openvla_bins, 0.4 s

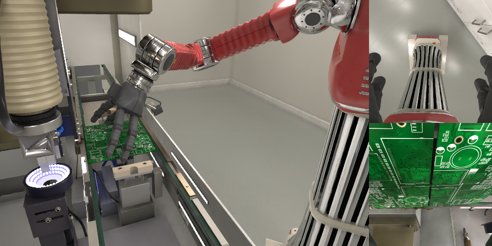R -190 41 631, -53 84 10, 45 38 -81, 126, tips 19 -95 132, 18 94 134, -18 95 133, -18 -95 133. L 400 -57 338, -1 91 41, -92 -17 34, 126, tips 18 74 147, 18 -74 147, -18 -74 147, -18 74 147. Camera 434, 2 -91 -41

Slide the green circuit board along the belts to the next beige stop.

115 112 157 125 130 127 255 128 126 126 128 131 126 128 130 127 128 126 127 128 128 128 128 128 128 255 128 128 128 128 128 128 128 128 128 128 128 128
